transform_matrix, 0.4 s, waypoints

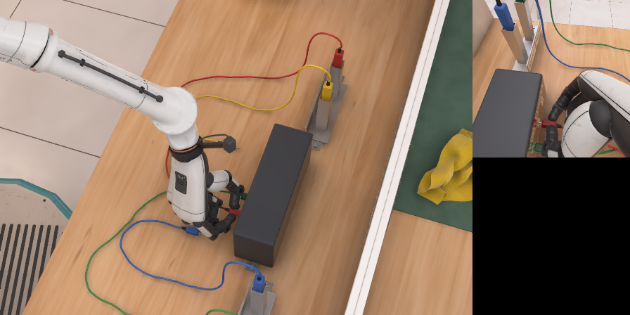R 738 -69 842, 58 15 -80, -40 -81 -44, 0, tips 21 52 154, 26 80 158, 9 64 89, -15 61 79, -31 59 72. Base. Camera 803 -784 2305, -4 50 -86, 100 4 -2
matrix: 0.713 -0.398 0.577 0.738 -0.572 -0.806 0.151 -0.069 0.405 -0.438 -0.803 0.842; gripper: 0.000; thumb: 0.021 0.052 0.154; index: 0.026 0.080 0.158; middle: 0.009 0.064 0.089; ring: -0.015 0.061 0.079; little: -0.031 0.059 0.072
base: 0.000 0.000 0.000

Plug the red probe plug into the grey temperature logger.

matrix: 0.713 -0.402 0.575 0.748 -0.574 -0.805 0.148 -0.071 0.403 -0.436 -0.805 0.844; thumb: 0.027 0.075 0.142; index: 0.031 0.056 0.142; ring: -0.014 0.061 0.078; little: -0.031 0.060 0.071
